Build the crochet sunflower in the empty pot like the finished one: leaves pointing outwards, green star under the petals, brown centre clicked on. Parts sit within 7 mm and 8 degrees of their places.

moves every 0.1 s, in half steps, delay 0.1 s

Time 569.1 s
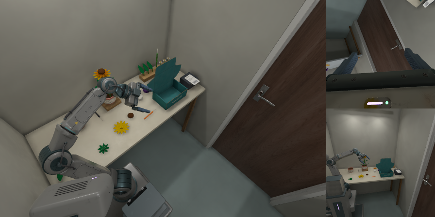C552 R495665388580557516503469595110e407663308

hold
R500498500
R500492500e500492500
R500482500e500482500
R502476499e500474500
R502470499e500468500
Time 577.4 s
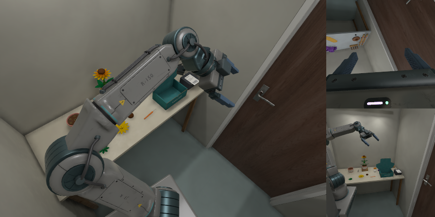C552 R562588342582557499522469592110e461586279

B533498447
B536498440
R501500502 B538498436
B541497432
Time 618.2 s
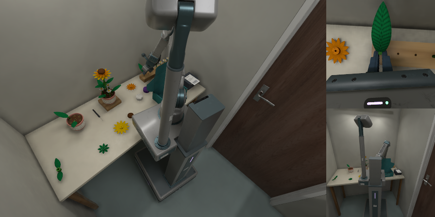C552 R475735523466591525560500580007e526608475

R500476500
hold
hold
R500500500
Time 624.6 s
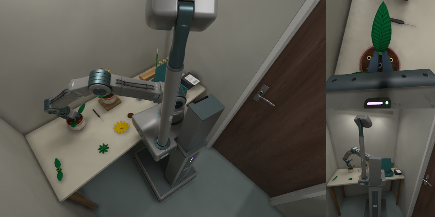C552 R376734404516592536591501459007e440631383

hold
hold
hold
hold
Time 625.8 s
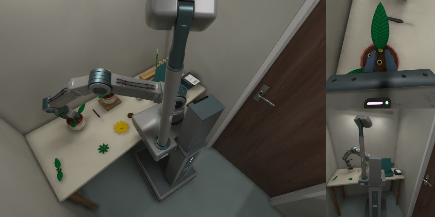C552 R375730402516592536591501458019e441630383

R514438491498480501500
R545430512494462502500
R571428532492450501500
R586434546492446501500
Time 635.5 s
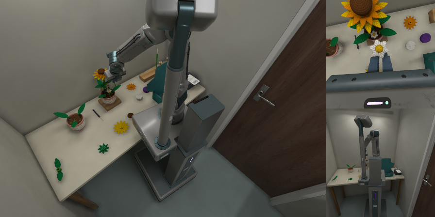C552 R435680433474591533578499562007e517571402

R398540439504506505500e390528518
R397542443504508505500
R396546446506508504500
R398548451506508504500
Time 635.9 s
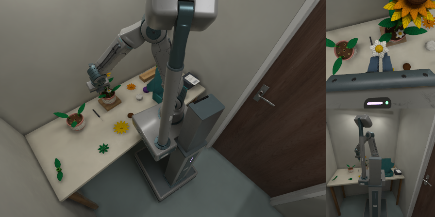C552 R413689420474589537581500559007e493577407

R397552456504510505500
R397554460504512505500
R397558462506512504500
R401560465506512504500
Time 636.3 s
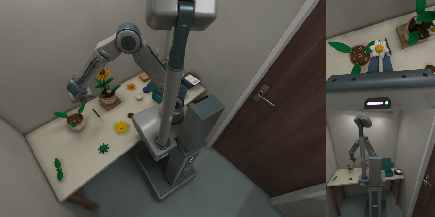C552 R390700409474587542585500553007e469591404

R412562472504512505500
R429562480503510503500
R459556493503506501500
R485548501
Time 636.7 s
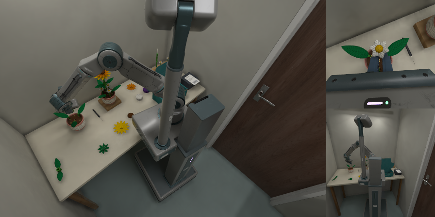C552 R371714403477585547589500545007e451609397

R499536503
R501526502
R501514502
hold
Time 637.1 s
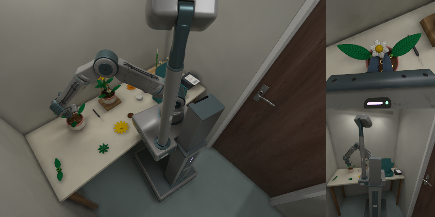C552 R369722402477585548590500544007e447615396

R503500501
hold
hold
R501506502
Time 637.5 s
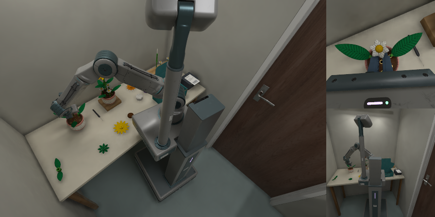C552 R369723402477585548590500544007e446615396

R499512503e493510505
R499512503e494510506
R498508505
R499504504
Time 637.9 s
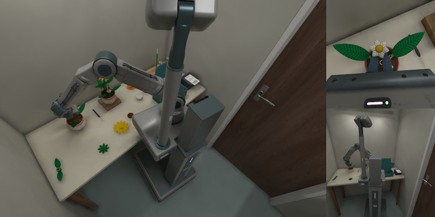C552 R369725403477585548590500544007e446617396

R499504504
R499504503
R500506500
hold
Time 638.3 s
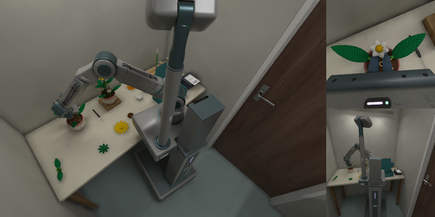C552 R369726404477585548590500544007e445617397

R502502499502500499500
hold
hold
hold
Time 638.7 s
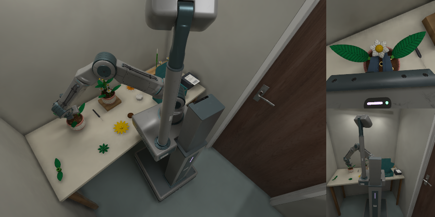C552 R369727404477584548590499544007e445618396

hold
hold
hold
R500512500
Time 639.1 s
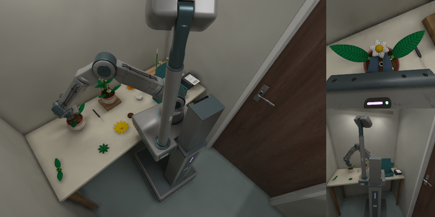C552 R369727404477584548590499544007e445618396

R500524500
R500528500
R500524500
R501516502
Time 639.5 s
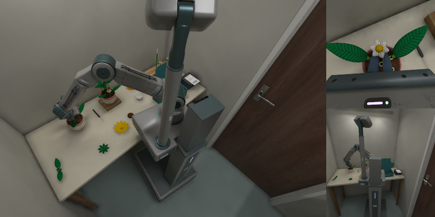C552 R369731403477585548590499544007e443621395

R501510502
R500506500
hold
hold
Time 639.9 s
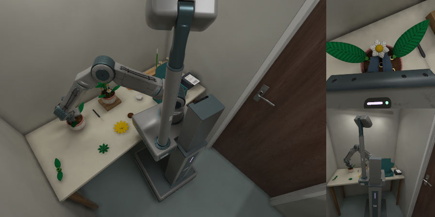C552 R369733404477584549590499544007e443622395

hold
hold
hold
hold
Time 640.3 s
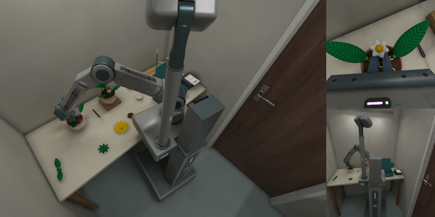C552 R369733404477584549590499544007e443622395

hold
R502502499498500501511
hold
R500502500
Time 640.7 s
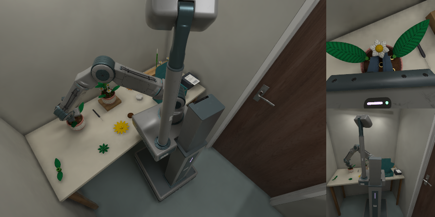C552 R369733404477584548590499544018e443622395

hold
R501494496
R507476485
R515460476
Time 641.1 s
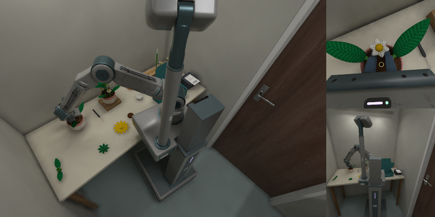C552 R369733403477585548590500544018e443622395

R519450470
R525440474499498498500
R540424488497494497500
R557410505495490498500
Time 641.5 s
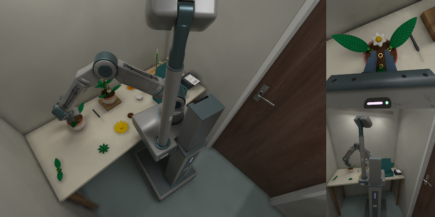C552 R373723398477585548589499545018e448614393

R570406524494488496500e578408540
R577410538494490496500e587412548
R577414549492490494500
R579418555492490494500
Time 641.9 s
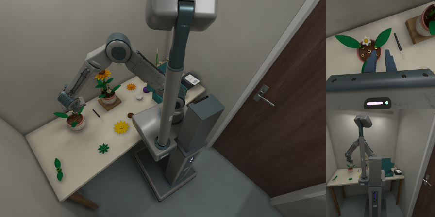C552 R387703402475587542585499552018e464594400

R579422561492492494500
R579426567494492494500
R577428573494492494500
R575432575494492496500
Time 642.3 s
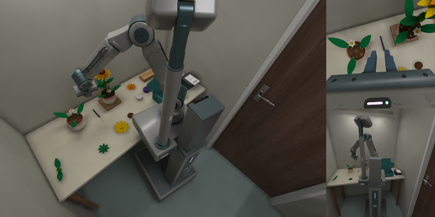C552 R404686414475590536581500558018e487580407

R575436580494494496500
R574440584494494496500
R572444589496494495500
R571450592496494495500
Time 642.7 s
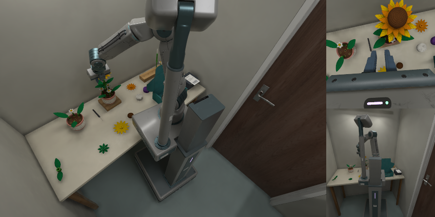C552 R420672431476592530578500562018e509572406

R571456594496494495500
R570460596497494497500
R570466601497494497500
R570472602
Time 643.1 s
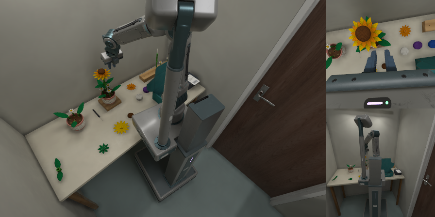C552 R435662452477594527576500565018e521571401

R571480604499496498500
R571486604499494498500
R571494604501492497500
R571502604502492499500
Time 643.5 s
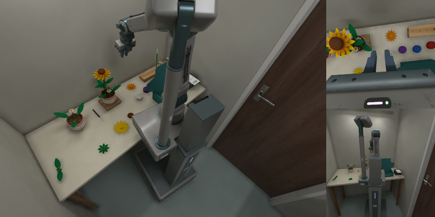C552 R451657474477594524573501568018e523571402

R574512601503492501500
R576520600503490501500
R575530599503490501500
R576538594503490503500
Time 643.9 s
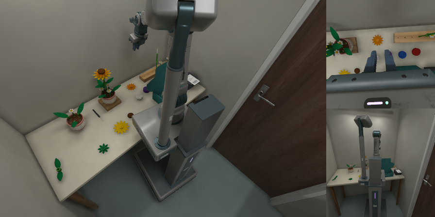C552 R466660496475594524569500573018e521571411

R576546588505488502500
R576552583506486504500
R575560580504484505500
R575566575504484505500
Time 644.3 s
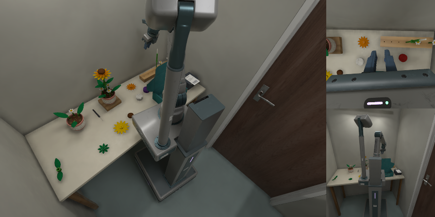C552 R483669515470593523562500578018e519575425

R574572571506484504500
R573576568506484506500
R570580564505482507500
R569584563505482507500
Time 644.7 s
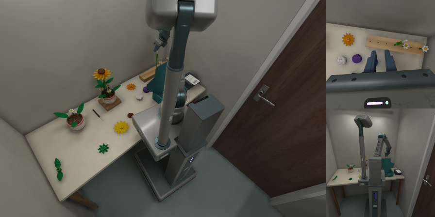C552 R499685531464591522552500585018e523582445

R565588558505482507500
R562590554505482507500
R557594554505482507500
R550598550505482509500
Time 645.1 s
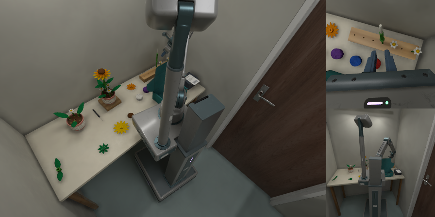C552 R513703544456588519540500592018e535597464

R532596542503484508500
R516586533502488506500
R495564521503492501500
R483544512
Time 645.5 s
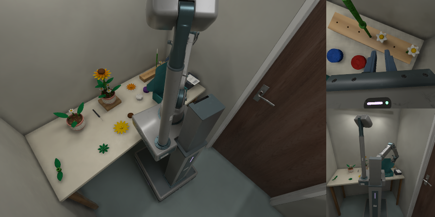C552 R521724553449585515529501596018e545616478

R481528507
R484522503500500500500
R492510501
hold
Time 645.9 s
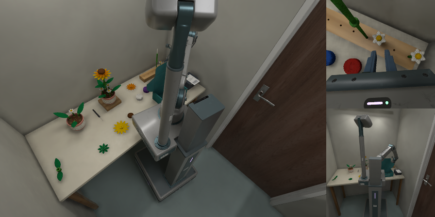C552 R517731555449585514527500596018e544622482

R500498500
hold
R498504501
R490514501
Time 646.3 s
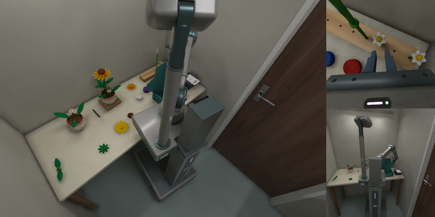C552 R517732555449585514527500596018e544622482

R482522504
R479526507
R481526507
R480528505
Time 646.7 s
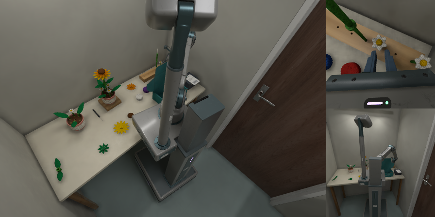C552 R514736556449585514527500596018e543625484

R482524504
R490514501
hold
hold
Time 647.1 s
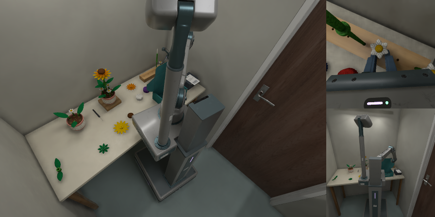C552 R510741557449585514527500596018e541629486

hold
R500500500500500500489
hold
hold
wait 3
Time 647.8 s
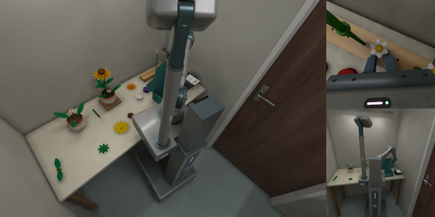C552 R511741557449585514527500596018e542629486

R500498500500500500497
R500484500
R500462500
R500448500
